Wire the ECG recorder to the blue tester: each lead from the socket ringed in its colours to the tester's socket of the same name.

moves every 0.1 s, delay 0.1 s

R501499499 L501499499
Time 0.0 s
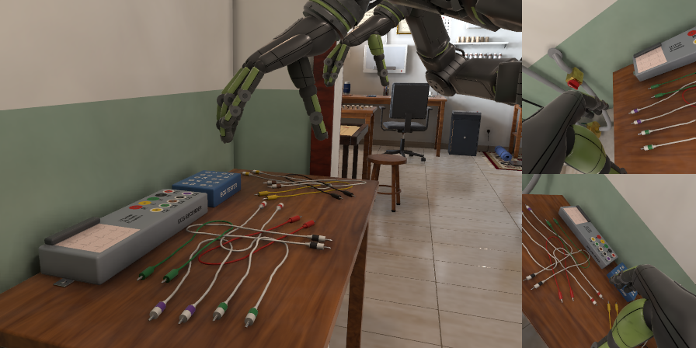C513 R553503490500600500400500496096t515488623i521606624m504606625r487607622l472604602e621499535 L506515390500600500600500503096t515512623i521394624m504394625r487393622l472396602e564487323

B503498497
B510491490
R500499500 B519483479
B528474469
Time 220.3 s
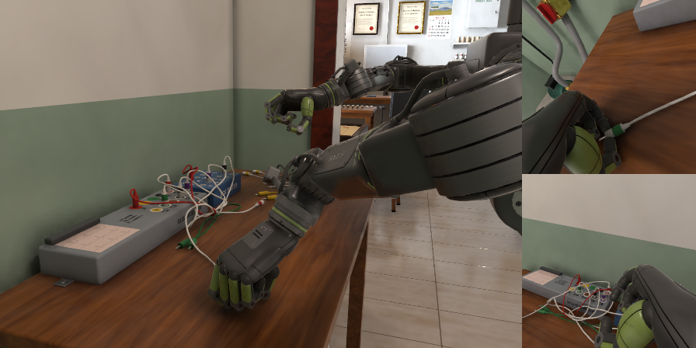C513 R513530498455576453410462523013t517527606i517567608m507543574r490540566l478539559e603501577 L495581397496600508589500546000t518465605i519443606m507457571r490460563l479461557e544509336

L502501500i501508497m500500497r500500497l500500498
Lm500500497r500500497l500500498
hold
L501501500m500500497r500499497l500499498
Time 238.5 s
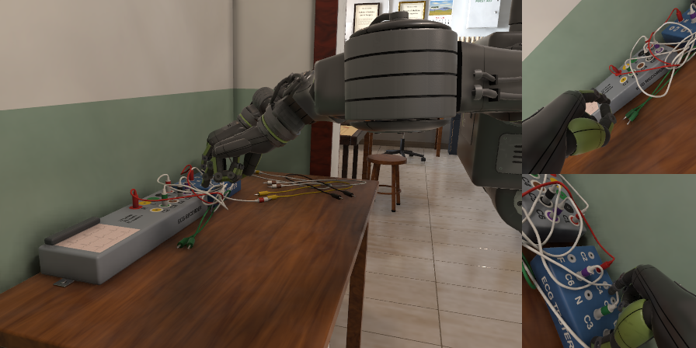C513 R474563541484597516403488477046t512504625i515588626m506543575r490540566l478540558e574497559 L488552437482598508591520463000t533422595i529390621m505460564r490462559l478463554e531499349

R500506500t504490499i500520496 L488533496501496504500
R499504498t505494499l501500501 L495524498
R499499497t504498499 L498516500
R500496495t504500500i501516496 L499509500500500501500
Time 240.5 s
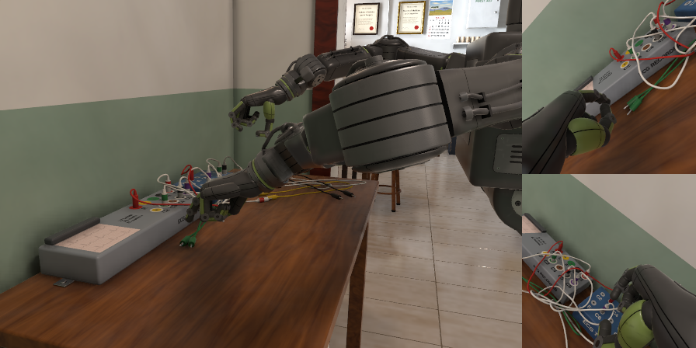C513 R497536515472594481404471499018t517524606i517569608m506544574r490540566l479539559e592487570 L483567436476597508591525468000t533422595i529390621m505460564r490462559l478463554e530507350

R538488464475508508500t500502500
R529490472480506506500t500504500e513521507
R519493482486504504500t500501499i500498499e507513503
R511496490492503502500t500504498i501495498m500500498r500500498l500500499
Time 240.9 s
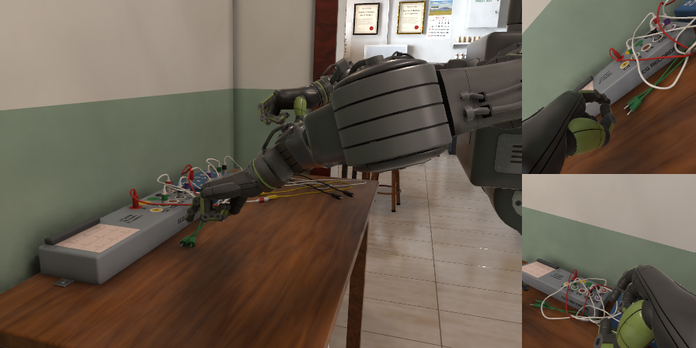C513 R511530500458580456409464520014t517526607i517566608m506543574r490540566l479539559e601498576 L483567436476597508591525468000t533422595i529390621m505460564r490462559l478463554e530507350

R505499495497501501500t500501500i500501500m499500500r500500499l500499500 L501499500
Ri500502501m500500501
R501499500m500500501r500500501l500500501
hold
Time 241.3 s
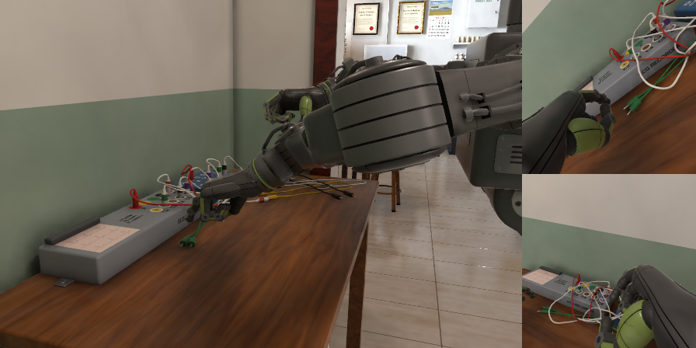C513 R512530498456577453410463523012t517527606i518566608m506543574r490540565l479539559e602500576 L483567436476597508591525468000t533422595i529390621m505460564r490462559l478463554e530507350

L500501502
L499505505
L498511509
L497516513
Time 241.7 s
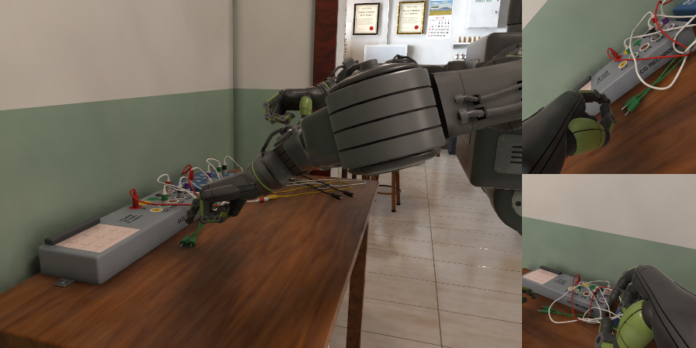C513 R512530498457577453410463523013t517527607i518566608m506543574r490540566l479539560e602500576 L483568437476597508591525468000t533422595i529390621m505460564r490462559l478463554e529508351

L497518514
L497517512
L498514508e494506512
L499510503
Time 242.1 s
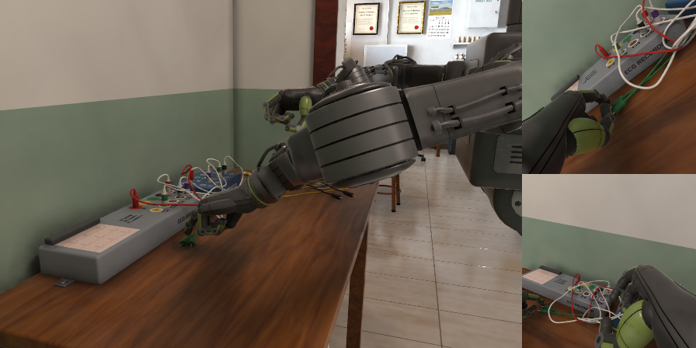C513 R512530499457577453410463523013t517527607i518566608m506543574r490540566l479539560e602500576 L481576443476597508592525468000t533422595i529390621m505460564r490462559l478463554e526513357

L500505501
hold
hold
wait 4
L501498500
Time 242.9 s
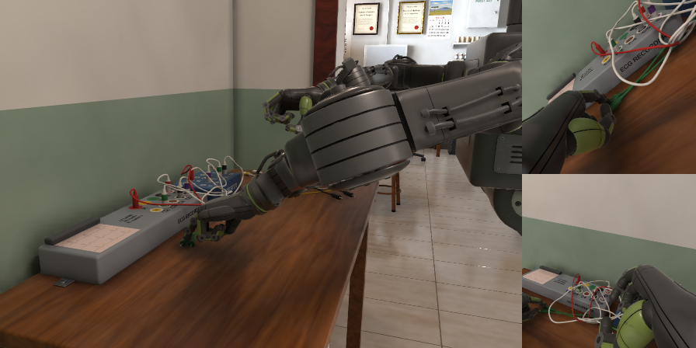C513 R512530498457577453410463523013t517527607i518566608m506543574r490540566l479539560e602500576 L481579443476597508591525468000t533422595i529390621m505460564r490462559l478463554e525514359

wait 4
L502500501
L502501502
L502501502
hold
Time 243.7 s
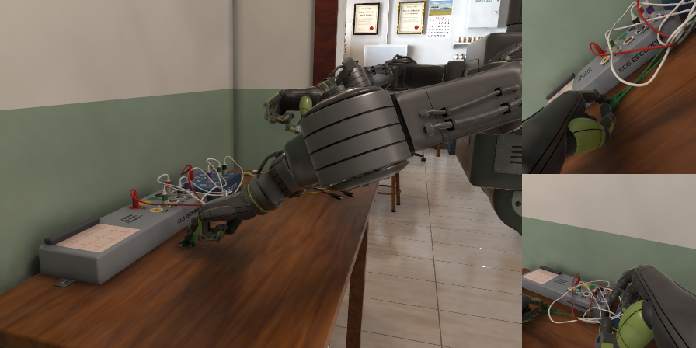C513 R512530498457577453410463523013t517527607i518566608m506543574r490540566l479539560e602500576 L481579444476597508591525468000t533422595i529390621m505460564r490462559l478463554e525514359

L502500500
L502501500i500501501
L502501499
L504501499
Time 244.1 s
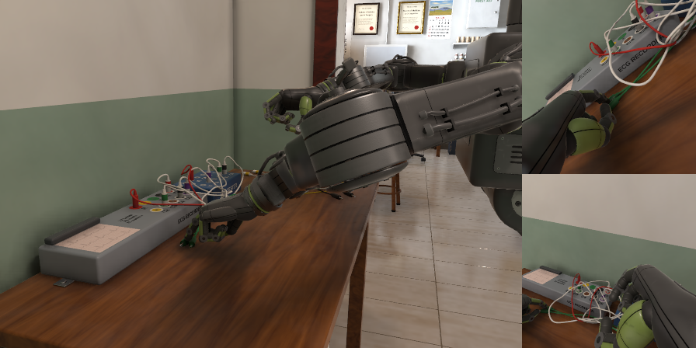C513 R512530498457577453410463523013t517527607i518566608m506543574r490540566l479539560e602500576 L481579444476597508591526468000t533422595i528389621m505460564r490462559l478463554e525514359

L505500499
L506500499
L507501498i501503501
L509501498
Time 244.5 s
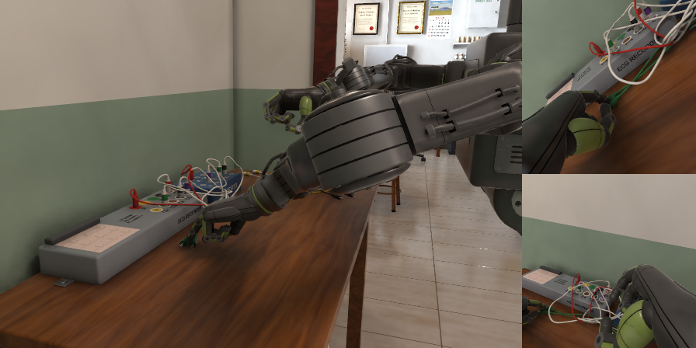C513 R512530498457577453410463523013t517527607i518566608m506543574r490540566l479539560e602500576 L483579444476597508591526469000t533422595i529388621m505460564r490462559l478463554e525515359

L512501498i500504502
L515500497i500505502
L516501497
L516501497
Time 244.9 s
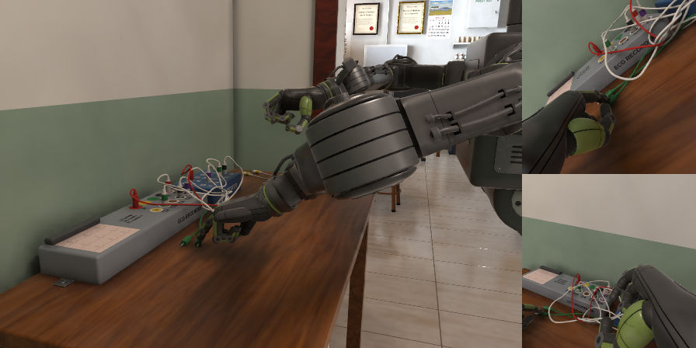C513 R512530499457577453410463523013t517527607i518566608m506543574r490540566l479539560e602500576 L488579443476597509591526468000t533422595i530389621m505460564r490462559l478463554e526515357

L517500498i499504501
L517499498i499500500
L516499498i500498499
L514500498i500497499
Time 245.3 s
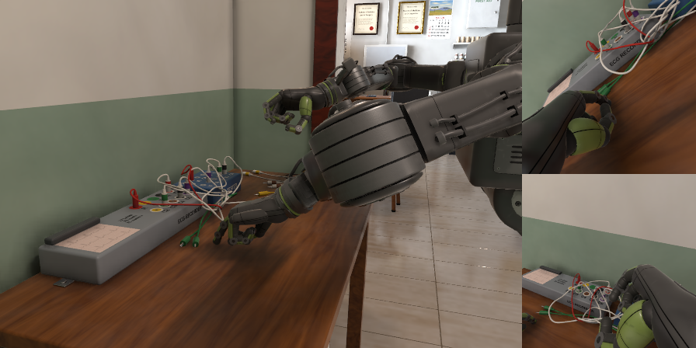C513 R512530498457577453410463523013t517527607i518566608m506543574r490540566l479539560e602500576 L495580442476597508591525468000t533422595i529392622m505460564r490462559l478463554e527517356

L512501499
L508500499
hold
hold
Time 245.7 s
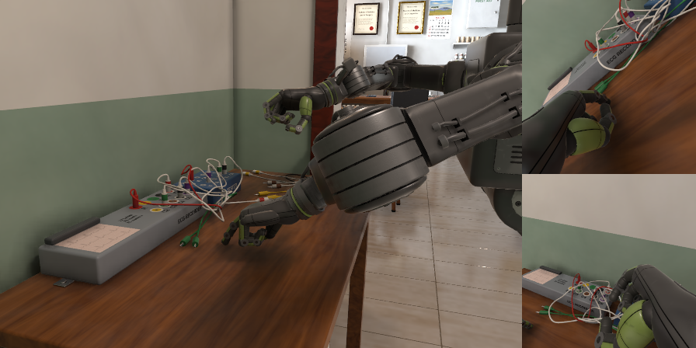C513 R512530498457577453410463523013t517527607i518566608m506543574r490540566l479539560e602500576 L499580442476597508591525468000t533422595i529390621m505460564r490462559l478463554e528518356

hold
L498495500
L494491500
L487489500
L481490501
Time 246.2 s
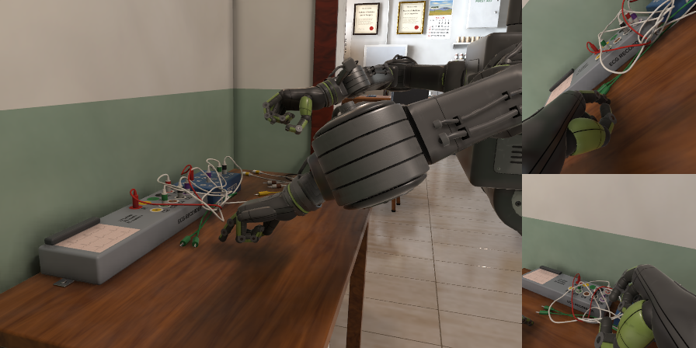C513 R512530498457577453410463523013t517527607i518566608m506543574r490540566l479539560e602500576 L497578442476597508591525468000t533422595i529390621m505460564r490462559l478463554e528517355

L476493503
L474497504
L476501503
L480503502e496498506
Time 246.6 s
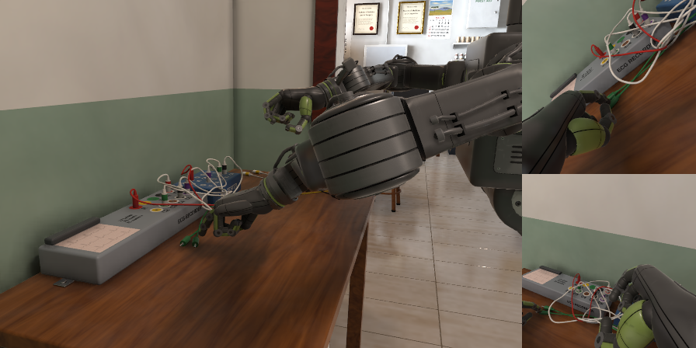C513 R512530499457577453410463523013t517527607i518566608m506543574r490540566l479539560e602500576 L486576443476597508591525468000t533422595i529390621m505460564r490462559l478463554e527515356

L488504502e497499504
L495505501e498501504
hold
hold
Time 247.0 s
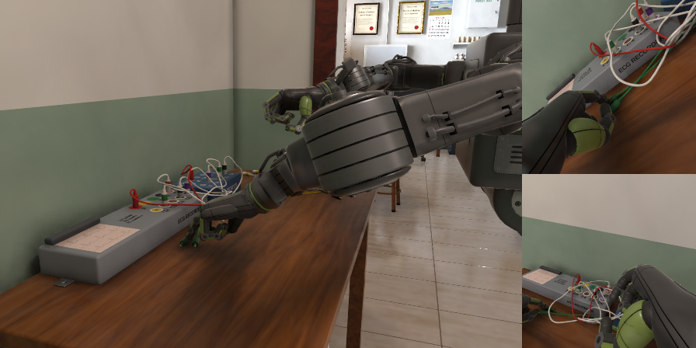C513 R512530498457577453410463523013t517527607i518566608m506543574r490540566l479539560e602500576 L482579444476597508591525468000t533422595i529390621m505460564r490462559l478463554e526515358

hold
L500500499
L500502500
L500503500
L501504500
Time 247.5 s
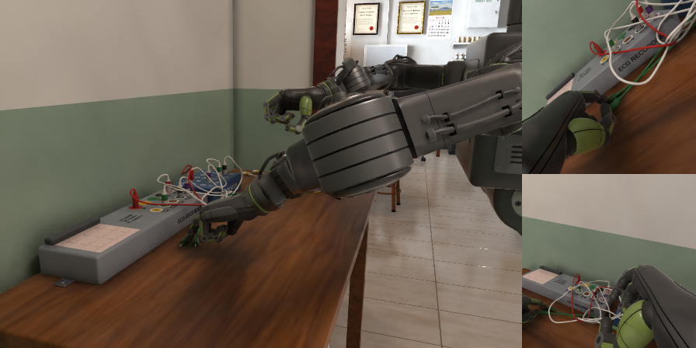C513 R512530498457577453410463523013t517527607i518566608m506543574r490540566l479539560e602500576 L481579444476597508591525468000t533422595i529389621m505460564r490462559l478463554e526515359

L501506499
L501507499i500503501
L501507500i500505502
L501498500500500499500
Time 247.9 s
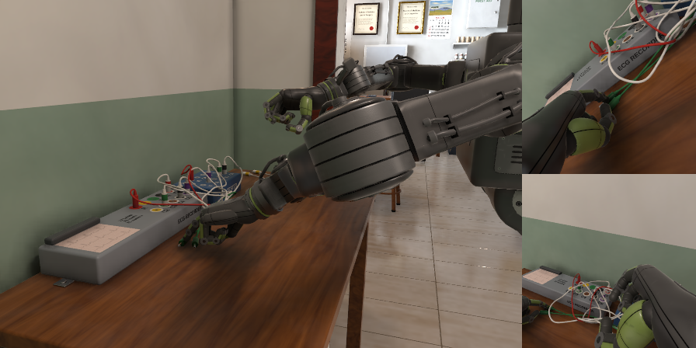C513 R512530498457577453410463523013t517527607i518566608m506543574r490540566l479539560e602500576 L481580444475596509591527469000t533422595i529385619m505460564r490462559l478463554e526516359

hold
L501499500499500499500i500507503
Li500506502
hold
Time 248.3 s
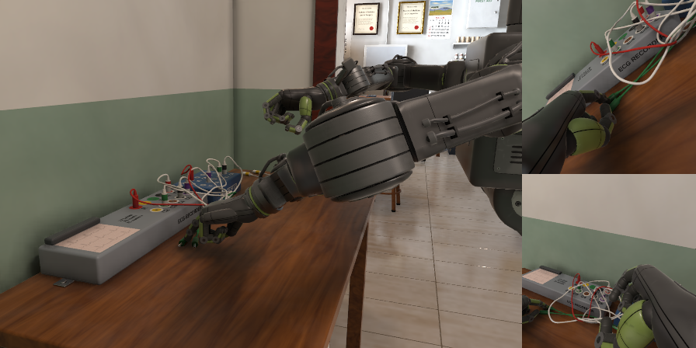C513 R512530499457577453410463523013t517527607i518566608m506543574r490540566l479539560e602500576 L481580444474596509591527469000t533422595i529389621m505460564r490462559l478463554e526516359

L501501499
hold
Li500499500
Li500497499
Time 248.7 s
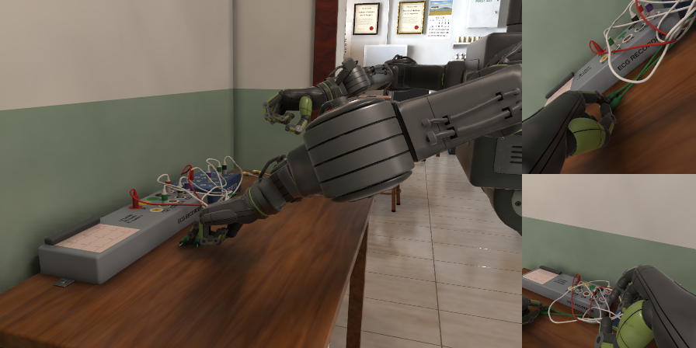C513 R512530499457577453410463523013t517527607i518566608m506543574r490540566l479539560e602500576 L481580444475597508591526469000t533422595i529394623m505460564r490462559l478463554e526516359

Li500497499
Li500498499
hold
hold
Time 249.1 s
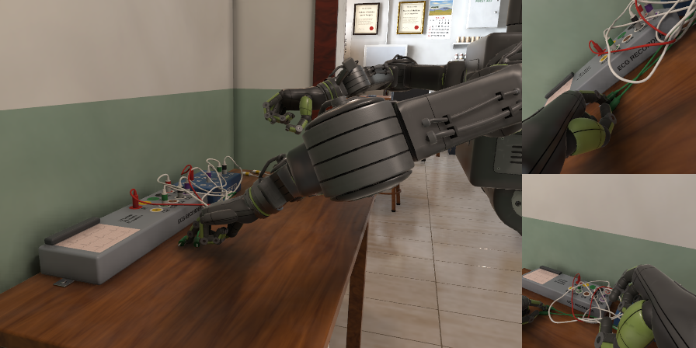C513 R512530498457577453410463523013t517527607i518566608m506543574r490540566l479539560e602500576 L481580444475597508591526469000t533422595i529391622m505460564r490462559l478463554e526516359

hold
hold
L503499500500500499500
L504500499499500499500
L506500498499500499500
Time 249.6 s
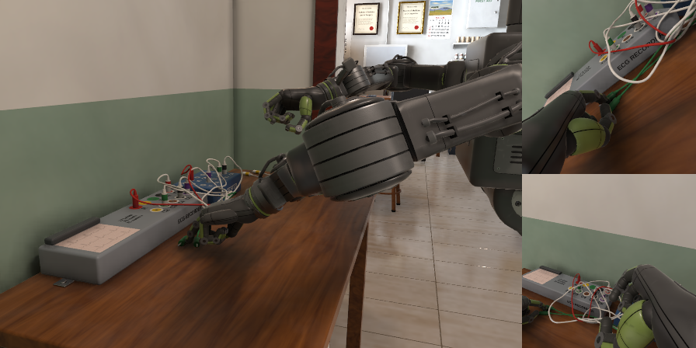C513 R512530498457577453410463523013t517527607i518566608m506543574r490540566l479539560e602500576 L482580444476597508591525469000t533422595i529391621m505460564r490462559l478463554e526516359

L507501498
L509501498
L511501498
L514500498
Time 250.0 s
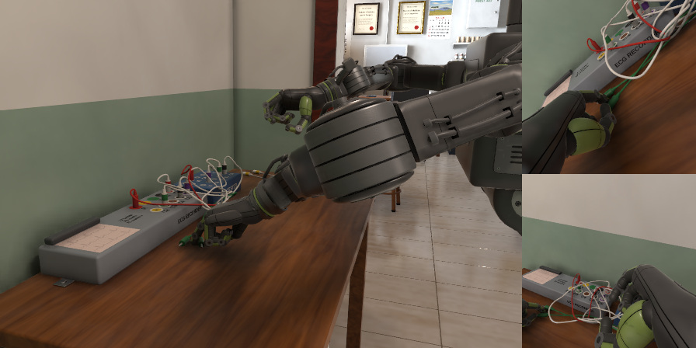C513 R512530498457577453410463523013t517527607i518566608m506543574r490540566l479539560e602500576 L484581443477597507592524468000t533422595i529390621m505460564r490462559l478463554e526517358

L517500498
L519499499
L519499499
L519499498e501500499
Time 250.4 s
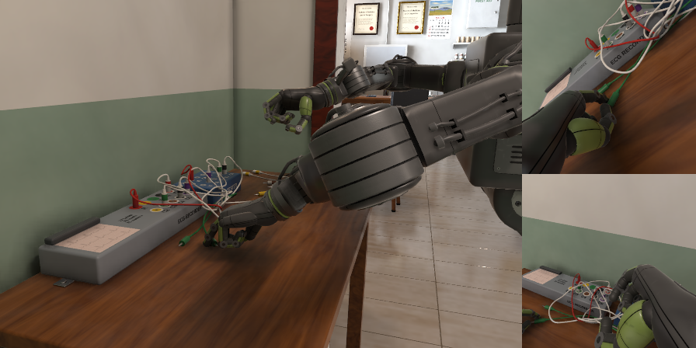C513 R512530498457577453410463523013t517527607i518566608m506543574r490540566l479539560e602500576 L491581442477597508592524468000t533422595i529390621m505460564r490462559l478463554e527518357

L517498498
L512494499
L505490499
L495487500
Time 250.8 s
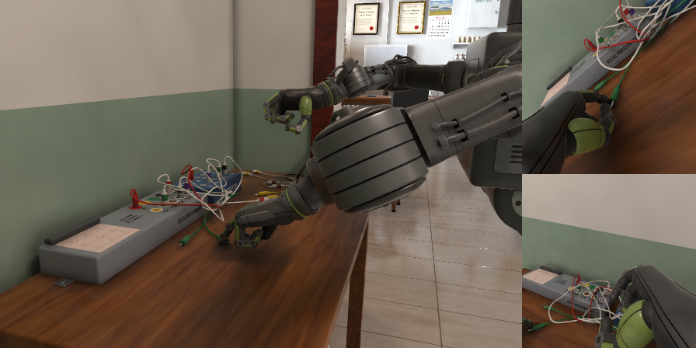C513 R512530498457577453410463523013t517527607i518566608m506543574r490540566l479539560e602500576 L498580442477597508592524468000t533422595i529390621m505460564r490462559l478463554e528518356

L485487502
L476491504
L470496505
L467498504e494494508
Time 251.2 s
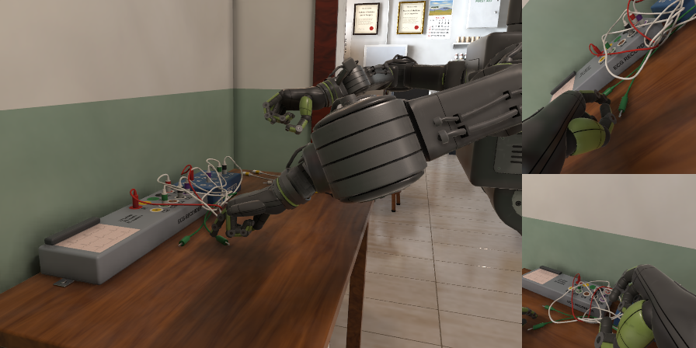C513 R512530498457577453410463523013t517527607i518566608m506543574r490540566l479539560e602500576 L492576442477597507592524468000t533422595i529390621m505460564r490462559l478463554e527515356

L467498504500500500500e493493510
L471499504
L477502503
L486505502
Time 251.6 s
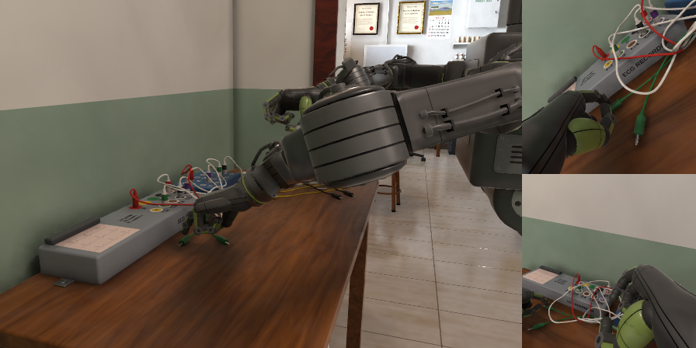C513 R512530498457577453410463523013t517527607i518566608m506543574r490540566l479539560e602500576 L478576444478597507592523468000t533422595i529390621m505460564r490462559l478463554e525513360

L494506501
L499504500
hold
L501499500
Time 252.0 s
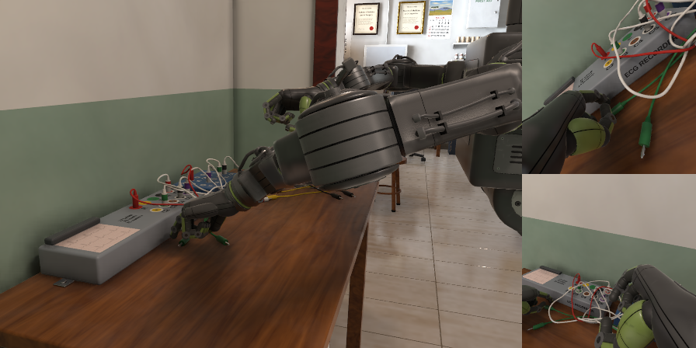C513 R512530498457577453410463523013t517527607i518566608m506543574r490540566l479539560e602500576 L474578445477597507592524468000t533422595i529390621m505460564r490462559l478463554e524515361

hold
L501499500
L501502501
L503504501501500501500
L506504501
L510503500
